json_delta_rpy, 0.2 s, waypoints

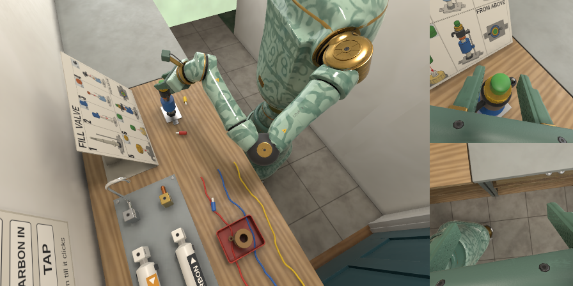R 305 -379 294, 42 10 -90, 30 -95 4, 110. L 561 27 196, 66 -48 -58, -58 -81 0, 42. Base. Camera 497 585 725, -11 -46 -88, -97 22 1

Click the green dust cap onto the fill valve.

{"right": {"position": {"x": 0.1, "y": 0.1, "z": -0.3}}, "left": {"position": {"x": 0.1, "y": 0.3, "z": -1.2}, "rotation": {"roll": 0.1, "pitch": 0.1, "yaw": 0.0}}, "base": {"forward": 0.1, "left": 0.0, "turn_left": 0.0}}
